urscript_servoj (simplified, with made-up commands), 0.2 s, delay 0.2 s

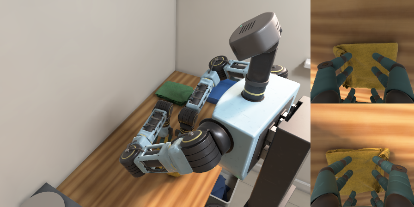R joints 77 17 -110 115 67 -68 1, 288 24 69, -2 12 -99, -21 97 12, 45, tips 18 -31 131, 19 31 131, -19 31 131, -19 -31 131. L joints 51 21 -76 97 53 -99 172, 402 52 68, -2 11 -99, 21 -97 -11, 45, tips 19 30 131, 19 -31 131, -19 -31 131, -19 31 131. Torso joints 745. Base. Camera -160 620 987, 56 -53 -63, -71 -70 -4
right: servoj([1.3389, 0.2944, -1.9222, 2.0009, 1.1715, -1.1793, 0.0176])
right: rq_move(151)
right: set_thumb([0.018, -0.031, 0.131])
right: set_index([0.019, 0.031, 0.131])
right: set_middle([-0.019, 0.031, 0.131])
right: set_ring([-0.019, -0.031, 0.131])
left: servoj([0.8954, 0.3620, -1.3257, 1.6879, 0.9297, -1.7237, 3.0101])
left: rq_move(153)
left: set_thumb([0.019, 0.030, 0.131])
left: set_index([0.019, -0.031, 0.131])
left: set_middle([-0.019, -0.031, 0.131])
left: set_ring([-0.019, 0.031, 0.131])
set_torso([0.745])
set_base([0.000, 0.000, 0.0000])

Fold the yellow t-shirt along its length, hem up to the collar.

right: servoj([1.2982, 0.2344, -1.8864, 1.9600, 1.1563, -1.1274, 0.0357])
right: rq_move(152)
left: servoj([0.8951, 0.4394, -1.3317, 1.7570, 0.9335, -1.8041, 3.0082])
left: rq_move(154)
left: set_index([0.019, -0.030, 0.131])
set_base([0.000, 0.000, -0.0004])
